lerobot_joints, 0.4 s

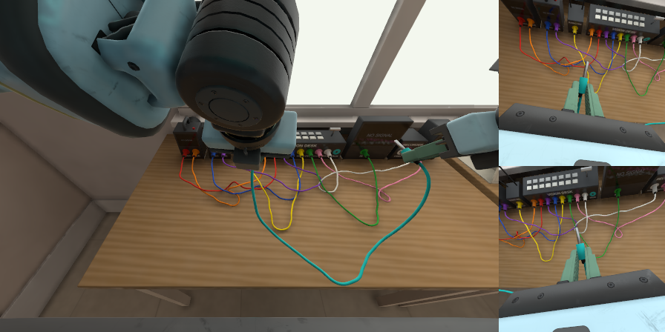R joints 121 77 -65 133 89 -90 48, 430 -320 286, 50 8 -86, 15 -99 0, 13. L joints 142 15 -87 117 86 -90 96, 425 -7 290, 50 -6 -86, -12 -99 0, 13. Torso joints 414. Base. Head 0 46. Camera 190 0 503, 70 0 -72, 0 -100 0
{"right_j1.pos": 121.0, "right_j2.pos": 77.0, "right_j3.pos": -65.4, "right_j4.pos": 133.3, "right_j5.pos": 88.6, "right_j6.pos": -90.2, "right_j7.pos": 47.7, "right_grip.pos": 12, "left_j1.pos": 141.9, "left_j2.pos": 15.5, "left_j3.pos": -87.3, "left_j4.pos": 117.4, "left_j5.pos": 86.3, "left_j6.pos": -89.8, "left_j7.pos": 95.6, "left_grip.pos": 12, "t1.pos": 414.4, "forward.pos": 0.0, "left.pos": 0.0, "turn_left.pos": 0.0, "pan.pos": 0.0, "tilt.pos": 45.7}

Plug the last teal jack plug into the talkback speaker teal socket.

{"right_j1.pos": 121.2, "right_j2.pos": 80.8, "right_j3.pos": -64.3, "right_j4.pos": 130.5, "right_j5.pos": 87.1, "right_j6.pos": -92.8, "right_j7.pos": 48.5, "right_grip.pos": 0, "left_j1.pos": 143.7, "left_j2.pos": 7.9, "left_j3.pos": -88.5, "left_j4.pos": 109.0, "left_j5.pos": 87.3, "left_j6.pos": -91.7, "left_j7.pos": 100.9, "left_grip.pos": 0, "t1.pos": 413.8, "forward.pos": 0.0, "left.pos": -0.1, "turn_left.pos": 0.0, "pan.pos": 0.0, "tilt.pos": 45.6}
